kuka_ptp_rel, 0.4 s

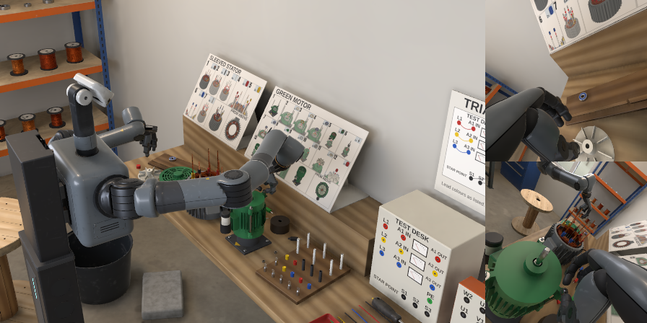R joints 84 52 -75 76 128 -72 -65, 620 -101 183, 0 -1 -100, -18 98 -1, 4, tips 17 31 107, 25 61 109, 6 43 71, -13 41 63. L joints -15 55 13 124 27 -86 60, 453 505 119, 0 0 -100, -70 -72 1, 36, tips 17 -20 123, 26 -73 125, 6 -73 125, -13 -40 67. Torso joints 610. Base. Camera -402 -1595 1292, 46 74 -48, 85 -53 0

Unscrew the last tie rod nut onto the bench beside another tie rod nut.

R: PTP_REL {A1 8.66, A2 11.84, A3 -16.67, A4 22.89, A5 -19.91, A6 28.68, A7 52.49}
R: GRIP(4.2)
R: SET_middle({middle_x 0.0, middle_y -0.5, middle_z 0.9})
R: SET_ring({ring_x 0.1, ring_y -0.2, ring_z 1.1})
L: PTP_REL {A1 0.12, A2 0.07, A3 -0.01, A4 -0.04, A5 0.08, A6 -0.10, A7 -0.01}
L: GRIP(36.4)
